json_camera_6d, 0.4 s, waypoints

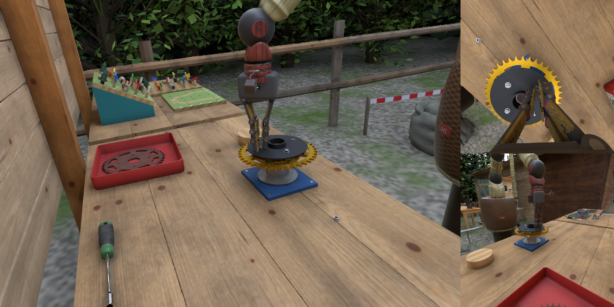R 79 -28 795, 8 91 42, -97 -4 25, 7. Base. Camera 435, -8 -91 -41
{"arm": {"position": [0.079, -0.028, 0.795], "rotation": [-0.245, 0.421, -0.873, -0.967, -0.036, 0.253], "gripper": 0.007}, "base": [0.000, 0.000, 0.000]}

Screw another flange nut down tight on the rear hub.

{"arm": {"position": [0.083, -0.009, 0.804], "rotation": [-0.539, 0.386, -0.749, -0.839, -0.174, 0.515], "gripper": 0.001}, "base": [0.000, 0.000, 0.000]}
